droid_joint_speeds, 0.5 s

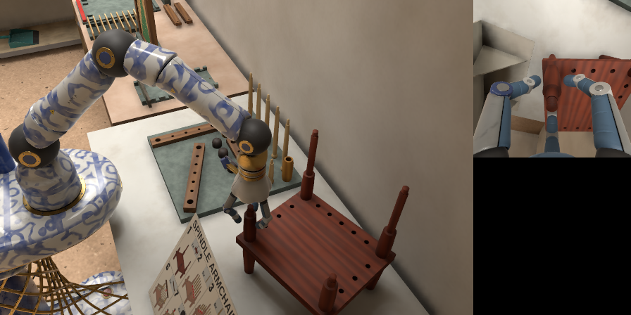R joints 15 40 -28 83 20 62 -38, 498 -293 235, -1 1 -100, 99 -17 -1, 42, tips 0 -29 147, 26 15 147, -25 14 147. Torso joints 590. Base. Camera 222 -918 1064, 26 68 -68, 93 -37 -1

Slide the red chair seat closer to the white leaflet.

[0.01, 0.07, 0.03, 0.05, 0.04, -0.11, -0.03, 0.90, 0.000, 0.017, -0.001, -0.017, -0.010, -0.002, 0.018, -0.010, -0.002, -0.001, 0.000, 0.000, 0.000]
